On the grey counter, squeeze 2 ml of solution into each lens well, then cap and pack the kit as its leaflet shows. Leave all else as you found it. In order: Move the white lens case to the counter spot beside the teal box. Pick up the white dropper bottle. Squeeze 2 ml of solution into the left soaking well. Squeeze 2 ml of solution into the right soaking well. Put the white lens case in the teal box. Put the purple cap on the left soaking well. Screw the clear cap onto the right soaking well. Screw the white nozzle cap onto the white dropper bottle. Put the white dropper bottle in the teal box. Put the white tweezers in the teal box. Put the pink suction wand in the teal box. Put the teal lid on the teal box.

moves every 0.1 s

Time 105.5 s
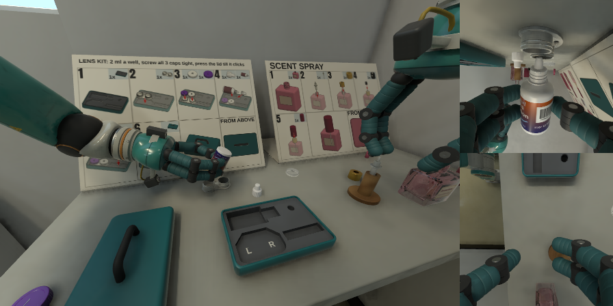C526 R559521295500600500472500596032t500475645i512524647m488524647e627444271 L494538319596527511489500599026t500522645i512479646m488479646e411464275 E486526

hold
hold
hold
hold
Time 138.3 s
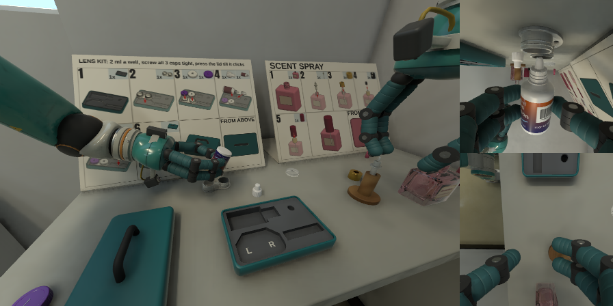C526 R559521295500600500472500596032t500475645i512524647m488524647e627444271 L494538319596527511489500599026t500522645i512479646m488479646e411464275 E486526

hold
hold
hold
hold
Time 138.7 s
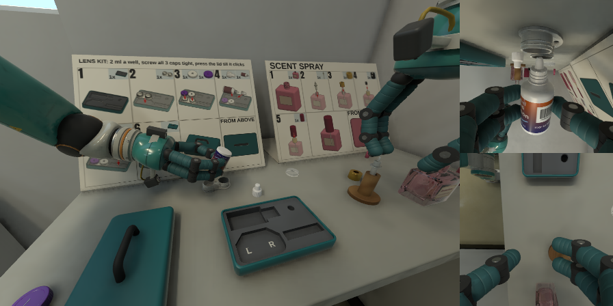C526 R559521295500600500472500596032t500475645i512524647m488524647e627444271 L494538319596527511489500599026t500522645i512479646m488479646e411464275 E486526

hold
hold
hold
hold
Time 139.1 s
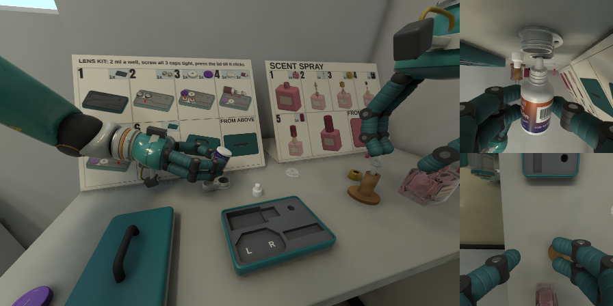C526 R559521295500600500472500596032t500475645i512524647m488524647e627444271 L494538319596527511489500599026t500522645i512479646m488479646e411464275 E486526

hold
hold
hold
hold
